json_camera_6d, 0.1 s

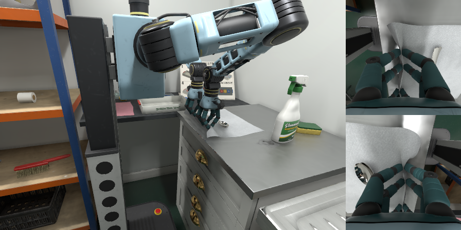R 157 40 762, -3 92 38, -94 11 -32, 0, tips 19 -7 131, 19 9 132, -19 12 131, -19 -3 131. L 114 -12 886, -2 93 38, 94 -11 33, 0, tips 18 4 131, 19 -12 131, -19 -9 130, -19 7 130. Base. Camera 1254, 3 -92 -38
{"right": {"position": [0.157, 0.040, 0.762], "rotation": [0.339, 0.366, -0.867, -0.941, 0.106, -0.323], "gripper": 0.000, "thumb": [0.019, -0.007, 0.131], "index": [0.019, 0.009, 0.132], "middle": [-0.019, 0.012, 0.131], "ring": [-0.019, -0.003, 0.131]}, "left": {"position": [0.114, -0.012, 0.886], "rotation": [-0.346, -0.360, 0.867, 0.938, -0.111, 0.328], "gripper": 0.000, "thumb": [0.018, 0.004, 0.131], "index": [0.019, -0.012, 0.131], "middle": [-0.019, -0.009, 0.130], "ring": [-0.019, 0.007, 0.130]}, "base": [0.000, 0.000, 0.000]}

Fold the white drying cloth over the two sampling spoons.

{"right": {"position": [0.155, 0.041, 0.762], "rotation": [0.339, 0.367, -0.866, -0.940, 0.102, -0.325], "gripper": 0.000, "thumb": [0.019, 0.007, 0.124], "index": [0.019, -0.013, 0.120], "middle": [-0.019, -0.007, 0.121], "ring": [-0.019, 0.015, 0.120]}, "left": {"position": [0.113, -0.012, 0.886], "rotation": [-0.346, -0.362, 0.866, 0.938, -0.107, 0.330], "gripper": 0.000, "thumb": [0.019, -0.009, 0.124], "index": [0.019, 0.008, 0.121], "middle": [-0.019, 0.007, 0.121], "ring": [-0.019, -0.008, 0.121]}, "base": [0.000, 0.000, 0.000]}
